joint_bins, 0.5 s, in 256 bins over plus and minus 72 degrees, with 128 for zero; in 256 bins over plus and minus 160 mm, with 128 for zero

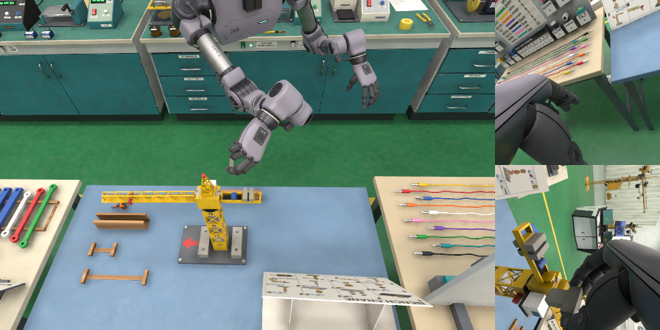R joints 47 -13 73 -68 -97 -1, 588 -328 1149, -36 -65 -67, 86 -51 3, 33, tips 15 22 124, 23 70 125, 5 70 125, -12 43 56, -28 40 51. L joints -11 28 138 18 -87 20, 396 329 968, 0 0 -100, -100 0 0, 96, tips 15 12 123, 26 -105 124, 5 -106 125, -16 -106 122, -40 -102 103. Torso joints 494. Base. Camera 1079 -516 1802, -56 26 -79, 47 88 -4

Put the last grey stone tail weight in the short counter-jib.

152 128 73 135 136 157 49 128 128 128 128 128 128 128 128 128 128 128 128 128 128 128 128 128 128 128 128 128 255 128 128 128 128 128 128 128 128 128 128 128 128 128 128 128 128 128 128 128
